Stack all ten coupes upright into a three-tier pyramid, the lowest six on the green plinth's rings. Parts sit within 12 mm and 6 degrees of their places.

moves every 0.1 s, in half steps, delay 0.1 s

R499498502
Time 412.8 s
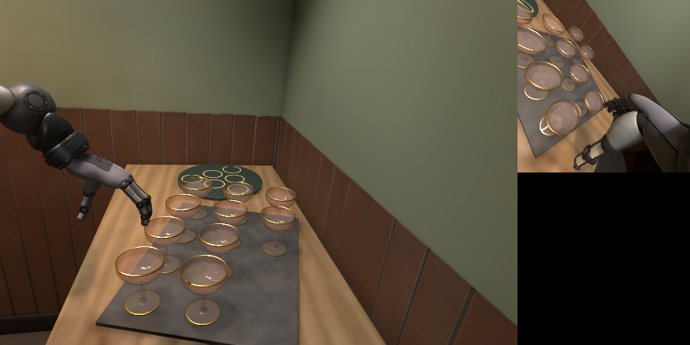C521 R444574370500600500598500519081t513490603i518589604m503590605r489590602e371519310

R499494502
R498480504e500482500
R498460504e500464500
R498442504e497448501
R496436503e497442501
R497436501e498442499
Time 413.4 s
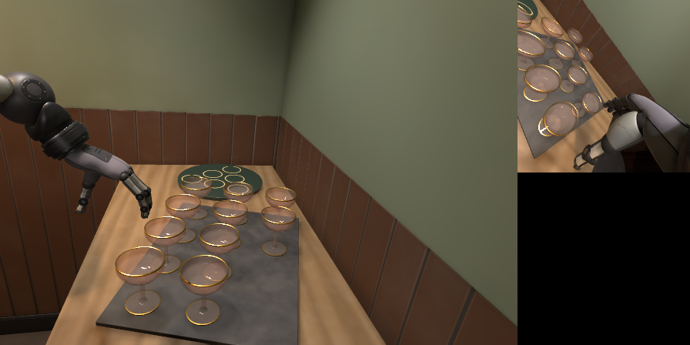C521 R444568370500600500598500519081t513490603i518589604m503590605r489590602e370513310

R499442502e500442500
R499456502e503448499
hold
hold
hold
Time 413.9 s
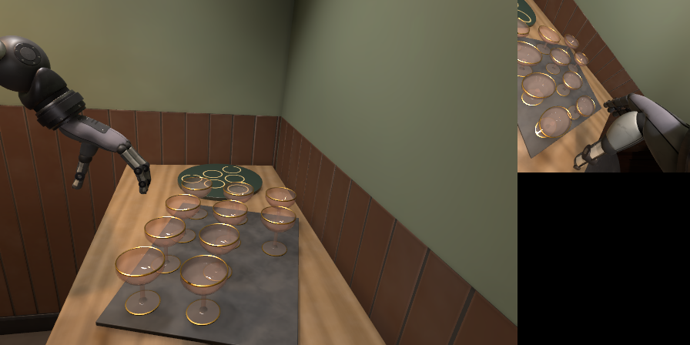C521 R444559370500600500598500519081t513490603i518589604m503590605r489590602e371504310

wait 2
Ri500501500
Rt500495498i500506497m500503498r500501500
Rt499488494i500513493m500510495r500506497
Rt500483489i500518488m500516490r500514492
Rt498484488i500518487m500517488r500515490
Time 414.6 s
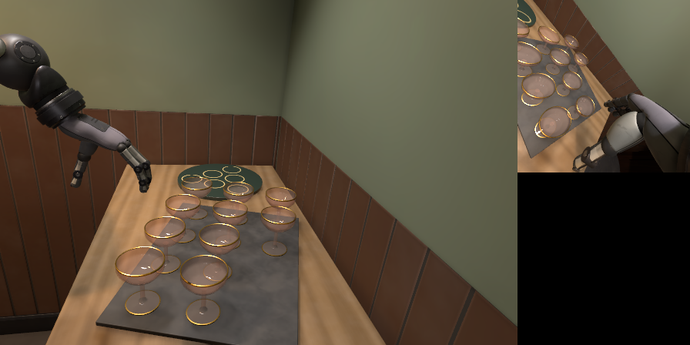C521 R444559370500600500598500519081t512483600i518595602m503595602r489593601e371504310

Rt500489491r500515489
Rt501495494m500507494r500509492
Rr500506495
hold
Rr500501499 B501501501
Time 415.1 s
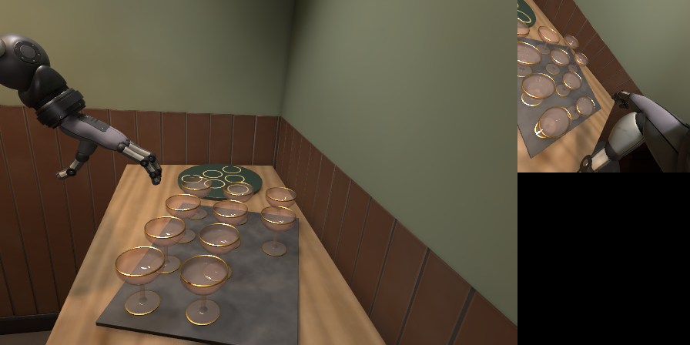C521 R444559370500600500598500519081t513469589i518610590m503610591r489611588e371504310

B504506507
B510513517
B516522528
B521530538
B525537546
